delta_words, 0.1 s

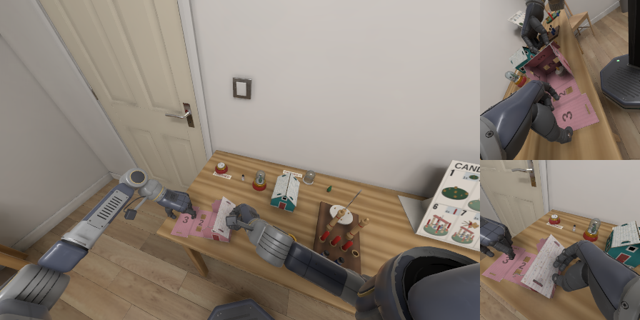R -29 550 274, -55 83 10, 17 0 99, 11, tips 15 34 124, 24 59 126, 6 60 126, -10 41 66, -21 39 59. L -224 601 320, 5 100 -1, -100 5 6, 42, tips 15 -6 122, 15 -83 119, 6 -43 74, -10 -40 66, -21 -39 60. Base. Camera 1437, 0 67 74, 100 0 0

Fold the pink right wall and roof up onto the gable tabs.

R right 0 open 1t500500500i500500500m500500500r500500500l500500500 L left 8 down 9 away 3 cw 3 tipright 1 close 13t501490485i501506488m500500499r500500500l500500500 B500500500
